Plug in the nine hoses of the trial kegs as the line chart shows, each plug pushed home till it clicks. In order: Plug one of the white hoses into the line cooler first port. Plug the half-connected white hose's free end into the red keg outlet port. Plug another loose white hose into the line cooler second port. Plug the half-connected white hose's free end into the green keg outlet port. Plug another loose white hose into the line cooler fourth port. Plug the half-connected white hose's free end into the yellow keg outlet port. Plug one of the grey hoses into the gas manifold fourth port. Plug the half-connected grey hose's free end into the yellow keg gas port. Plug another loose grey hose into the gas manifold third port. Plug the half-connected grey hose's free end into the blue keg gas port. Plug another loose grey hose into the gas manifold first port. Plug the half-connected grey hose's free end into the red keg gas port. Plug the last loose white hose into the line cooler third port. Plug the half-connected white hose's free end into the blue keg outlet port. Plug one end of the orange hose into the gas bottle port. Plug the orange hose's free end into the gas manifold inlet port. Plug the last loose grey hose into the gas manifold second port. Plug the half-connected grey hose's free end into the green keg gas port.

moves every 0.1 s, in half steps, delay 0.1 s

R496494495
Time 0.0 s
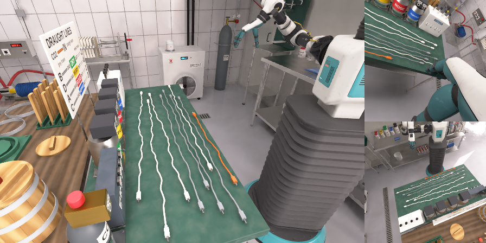C535 R592559528500600500401500513096t515488623i521606624m504606625r487607622l472604602e673551560

Rm500498500
Ri498500500m500481499r500489501l500498501
Ri496500500m500456485r500458494l502476507
Ri495500500m502445462r502437467l506446496
Rm502459456r503450448l507439468
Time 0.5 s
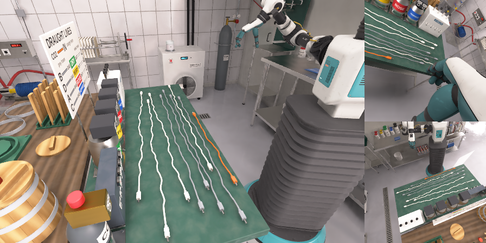C535 R592559528500600500401500513086t515488623i518605624m504572617r487577620l473589608e673551560

Ri498500500m502483469r502477457l505462455
Rl501489465
Rm500499494l500500486
Rm500500496r500500498l501500497
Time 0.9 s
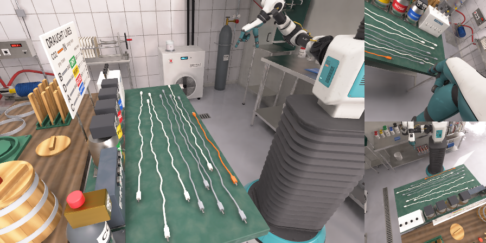C535 R592559528500600500401500513072t515488623i515605624m506544578r490539571l478538564e673551560

R496496495r500500498l501500498
R494498489496500501500r500500498
R489500480490498501500r500500498l500500498
R486502469484498501500
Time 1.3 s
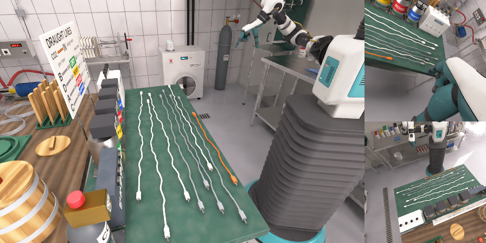C535 R591560527500600498401500513072t515488623i515605624m506544575r490539568l479538561e673551560

R481504460475498502500r500501499l500501499
R477504449467496502500r500501499e484524501
R474502439459496503500l500501499e485524501
R474498433450498501500r500501499e481528500
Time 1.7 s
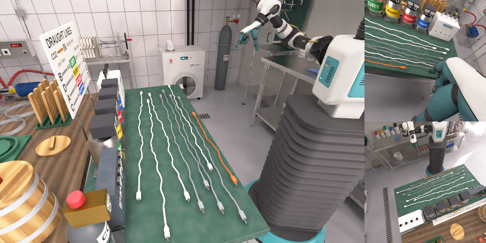C535 R588562518499598479401501510072t515488623i515605624m506544575r490540567l479539560e670555560

R473494424442500498500e480542498
R473488423434502496500e477544495
R471480423427502494500e479550494
R472474427419506489500
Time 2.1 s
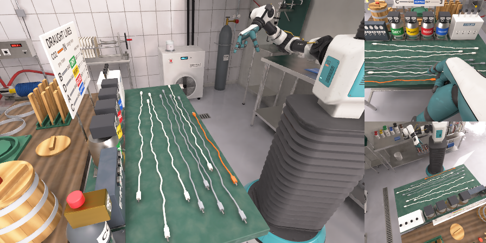C535 R583560502500579439401507509072t515488623i515606624m506544575r490540566l479539560e666563560

R471460436410508483500
R468454452402510477500
R462450472396512471500
R455452498390514464500
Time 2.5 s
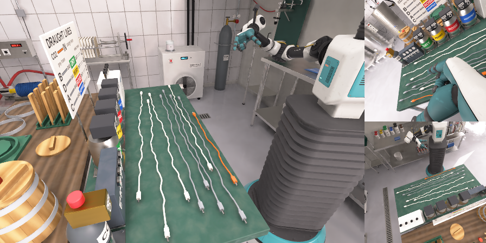C535 R578550489503525403403526504072t515488623i515606624m506544575r490540566l479539560e661577557

R447458525383516456500
R438474556378518449500
R432498583372516443500
R429532605368516437500
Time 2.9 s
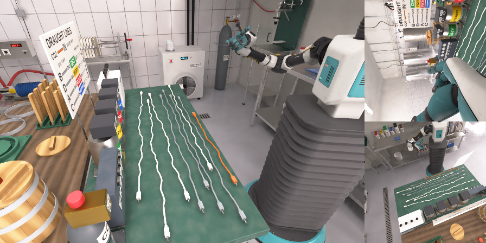C535 R566540498486445417417551480072t515488623i515606624m506544575r490540566l479539560e661594550

R427568618363514433500
R435600618363512433500
R448622605365508434500
R463632586371508439500
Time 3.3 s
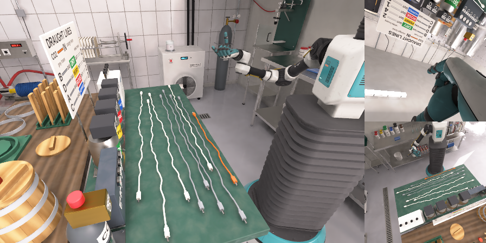C535 R550556525444417495439545435072t515488623i515605624m506544575r490540566l479539560e665611538

R474626563382508446500
R484614541394510450500
R493594523404512457500
R499576515416514462500
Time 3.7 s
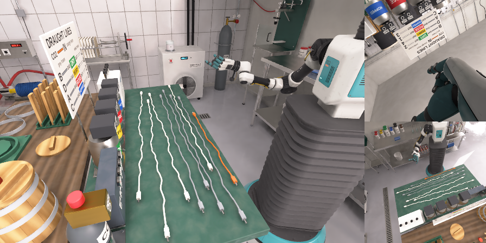C535 R544584540421466551444504417072t515488623i515606624m506544575r490540566l479539560e670620529

R506560513428518466500
R513552513436522470500
R520546517443528474500
R525542519450530474500
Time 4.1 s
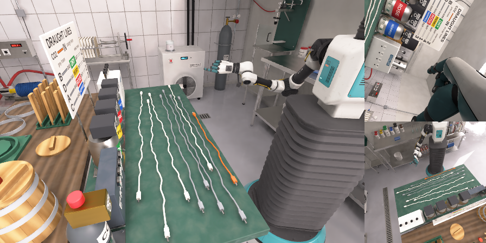C535 R546599544427515567431478431072t515488623i515606624m506544575r490541566l479539560e671623525

R532540521457534476500
R538540526461536477500
R543540528466540479500
R547538529470540480500
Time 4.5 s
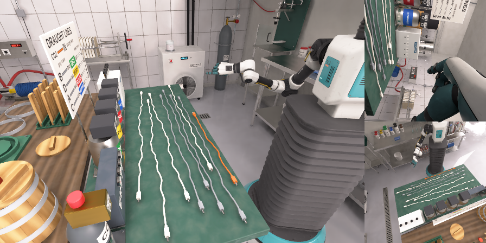C535 R554609550450548572413474457072t515488623i515606624m506544575r490541566l479539560e670623524

R551538528475542481500
R553534529479544481500
R555530526482544485500
R557526526485542486500
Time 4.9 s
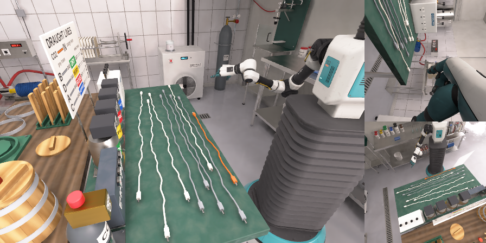C535 R566618557480566573402481490072t515488623i515606624m506544575r490541566l479539560e670624524

R558524523489540485500
R558520523491538486500
R555518520494538487500
R552514517496534489500
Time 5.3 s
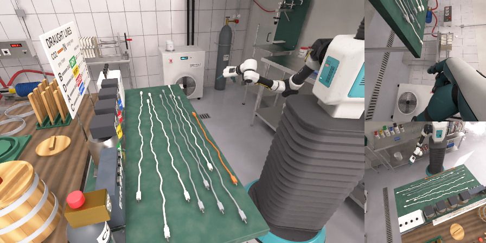C535 R579624562506572569402490519072t515488623i515606624m506544575r490541566l479539560e671623524

R548510512497532490500
R543508509499528492500
R536506507499524492500
R531504505498520494500
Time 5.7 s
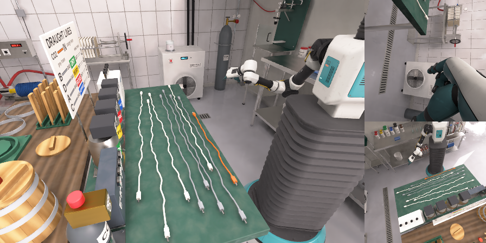C535 R589627565525573564409497540072t515488623i515606624m506544575r490541566l479539560e671624523

R526500502499518496500
R521500501501514496500
R513498500501508496500
R506498498499504498500
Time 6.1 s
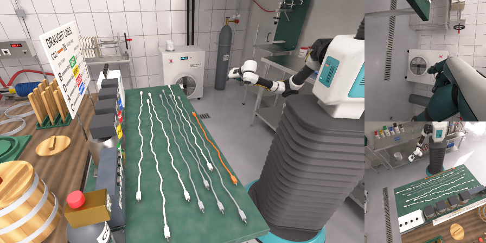C535 R595628566535572560414500551072t515488623i515606624m506544575r490541566l479539560e671624523

R501496497500502500500
hold
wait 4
R501494496
hold
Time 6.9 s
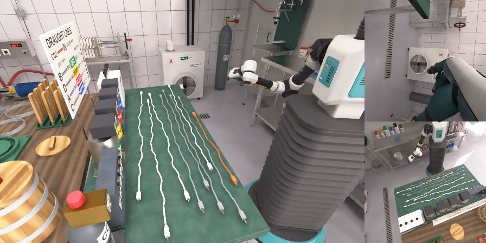C535 R595628566536572559414500552072t515488623i515606624m506544575r490541566l479539560e670624523

hold
hold
B500499501
B502495505
R499498498 B505488511
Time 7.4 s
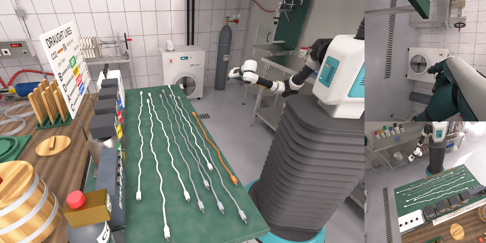C535 R595627566536572559414500552072t515488623i515606624m506544575r490541566l479539560e670624523

B508480519
B511472526
B514464533
B518458539
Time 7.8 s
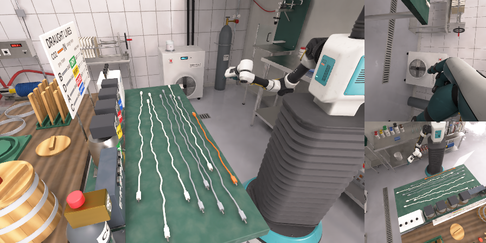C535 R587627569533572561412500547072t515488623i515606624m506544575r490541566l479539560e664624531

B520452545
B523447550
B525443554
B527439557
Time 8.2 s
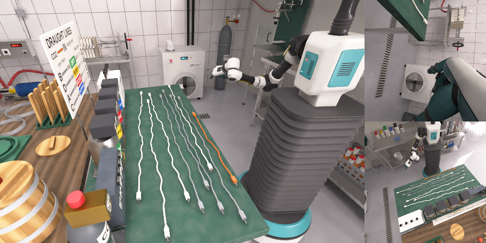C535 R563627578525572565406500535072t515488623i515606624m506544575r490541566l479539560e645624550

B528436560
B529434563
B529434563
B530433564
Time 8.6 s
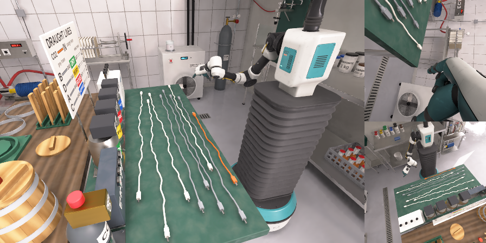C535 R530628586513572568402500519072t515488623i515606624m506544575r490541566l479539560e615624571

B529434563
B528436561
B527438559
B526442555
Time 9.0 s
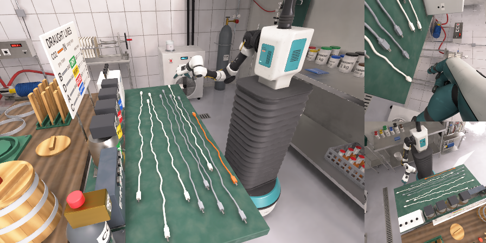C535 R495627586500572569400500500072t515488623i515606624m506544575r490541566l479539560e581624587

B523447550
B520452545
B518458540
B515464534
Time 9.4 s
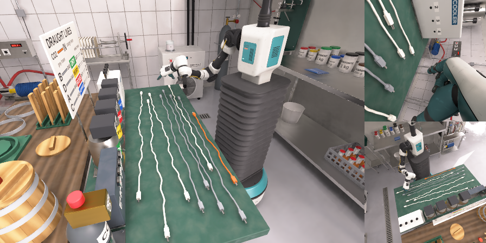C535 R466628582490572569401500485072t515488623i515606624m506544575r490541566l479539560e551624596

B511471527
B508479520
B506486513
hold
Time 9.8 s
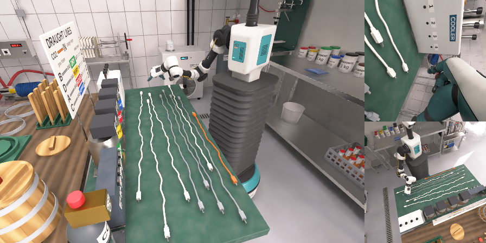C535 R450628578484572567403500477072t515488623i515606624m506544575r490541566l479539560e534625599

hold
hold
hold
hold
